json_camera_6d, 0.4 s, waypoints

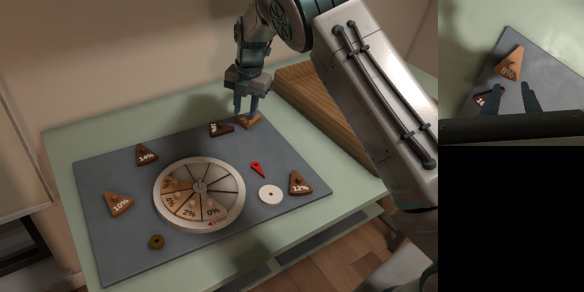R 70 -93 932, -2 73 68, 89 32 -32, 34. Base. Camera 639, 3 -73 -69
{"arm": {"position": [0.070, -0.093, 0.932], "rotation": [0.452, -0.601, 0.659, 0.892, 0.322, -0.318], "gripper": 0.034}, "base": [0.000, 0.000, 0.000]}

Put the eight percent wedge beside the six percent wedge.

{"arm": {"position": [0.089, -0.106, 0.953], "rotation": [0.433, -0.611, 0.663, 0.901, 0.313, -0.300], "gripper": 0.034}, "base": [0.000, 0.000, 0.000]}
